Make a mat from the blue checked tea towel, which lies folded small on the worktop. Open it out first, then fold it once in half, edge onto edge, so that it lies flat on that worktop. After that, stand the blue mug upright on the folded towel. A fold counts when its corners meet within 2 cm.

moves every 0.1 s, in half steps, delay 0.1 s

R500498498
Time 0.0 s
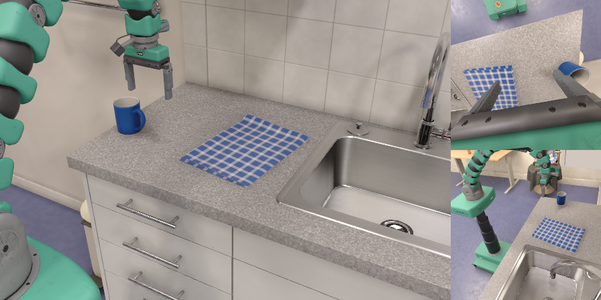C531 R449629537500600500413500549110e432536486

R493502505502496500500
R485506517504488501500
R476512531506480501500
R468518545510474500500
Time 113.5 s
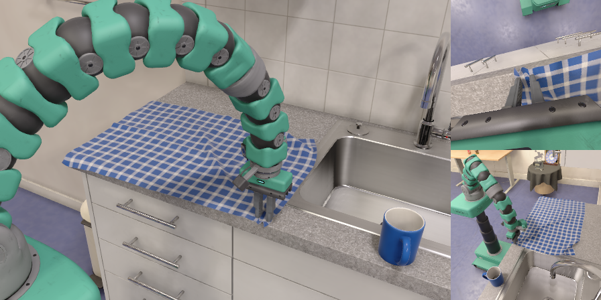C531 R521677468500600501413500549014e494563442

R491504504
R490504502502500500495
R490504502
R492504502
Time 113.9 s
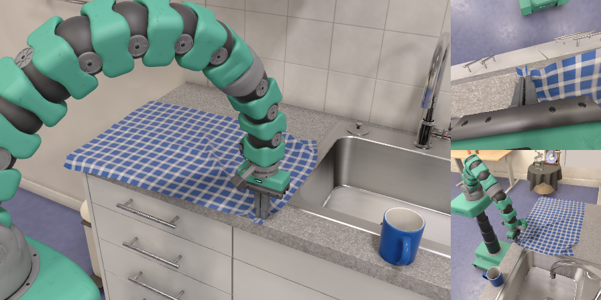C531 R519677469500600501413499549002e493562443

hold
R496504501
hold
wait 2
R493484507498500498500
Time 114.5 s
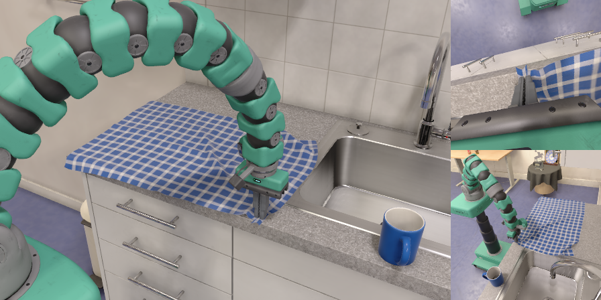C531 R519677469500600501413499549002e493562443

R487462519497500496500
R483434530497500495500e467454517
R480416534495500493500e455442519
R478404541494500491500
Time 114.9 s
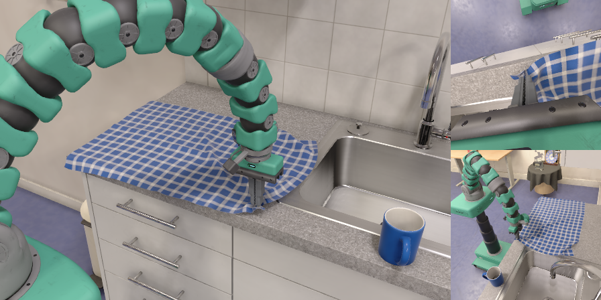C531 R516667473503600499413503549002e488557445

R476402544494500491500
R474402542494500491500
R470402545494502491500
R464406546492502491500
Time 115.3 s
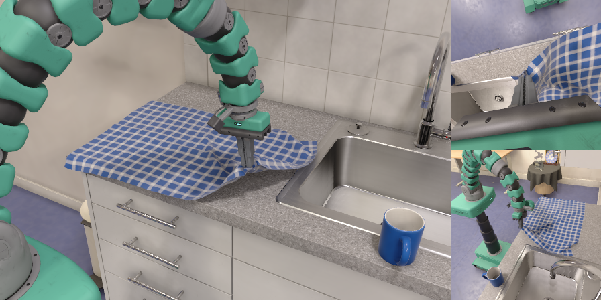C531 R511647483511599495413512549002e476542451

R461410549494500491500
R453412550494500491500
R449418549494500489500
R441426551492500491500
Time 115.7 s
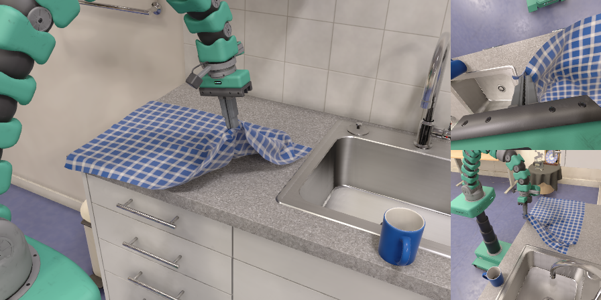C531 R502628493518598491415520548002e461530458

R434432550492500491500
R427440551494500491500
R420452551494500491500
R414462550494500491500
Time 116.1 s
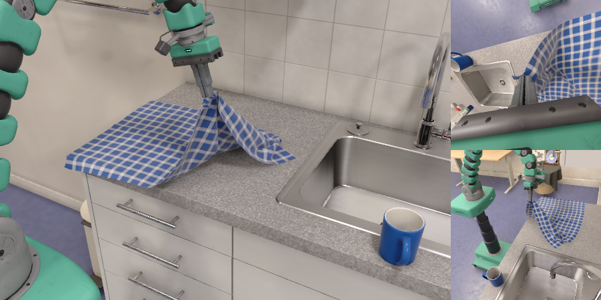C531 R487614504526596487417529547002e444523466

R410470549494500491500
R406478549494500491500
R405488545494500491500
R403500544494500491500
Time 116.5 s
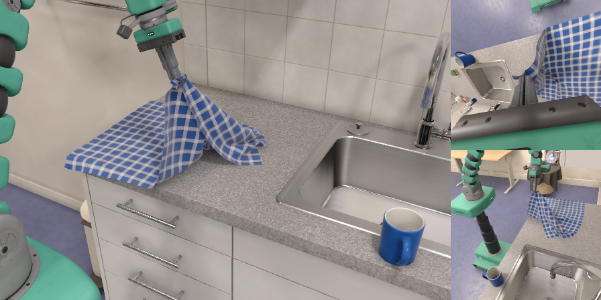C531 R467608514533593482419537546002e426522474

R402508542494500491500
R404520540494500491500
R407528537494500491500
R412544532494500491500
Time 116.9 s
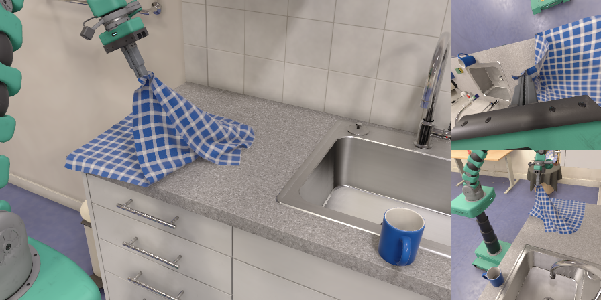C531 R446612523540589478422545544002e408527483

R422562526494500491500
R434576519494500491500
R449586512496500491500
R466598503496500493500
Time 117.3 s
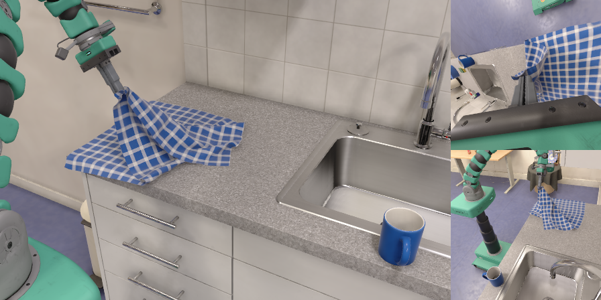C531 R430626528546585474426553541002e394540491

R477600498495500493500
R489602494494500491500
R496604491496500491500
R500590490498500492500
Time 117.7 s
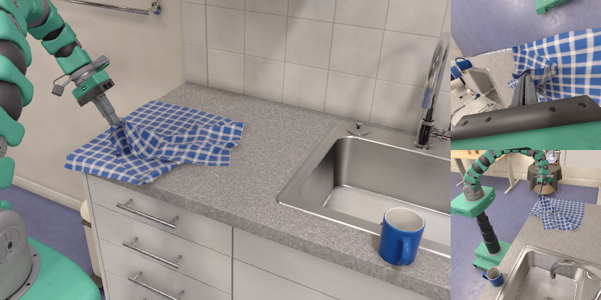C531 R426649528552580470430560539002e389557499

R504580487496500493500
R504570489496498493500
R504562489497500495500
R502552491497500496500
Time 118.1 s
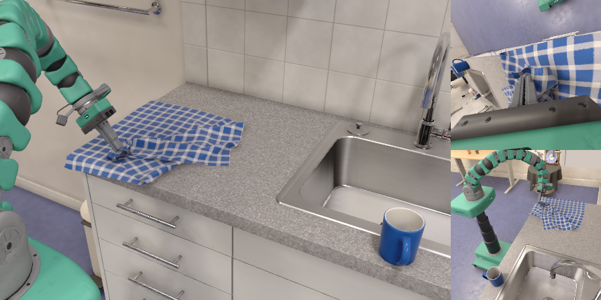C531 R427666526557576468434565537002e387572503

R503538495
R501518496500500498500
hold
hold
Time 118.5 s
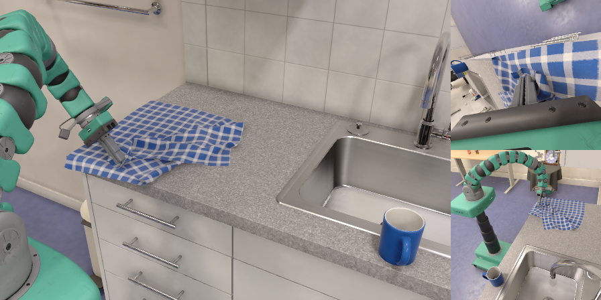C531 R428673524558574467435567537002e388580505

hold
hold
R500498500500500500534
hold
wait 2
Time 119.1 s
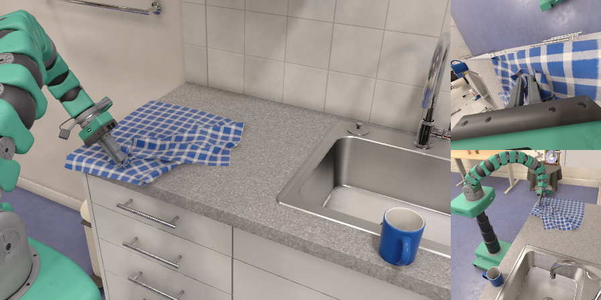C531 R428673525558574467436567536022e388580505

hold
hold
hold
hold
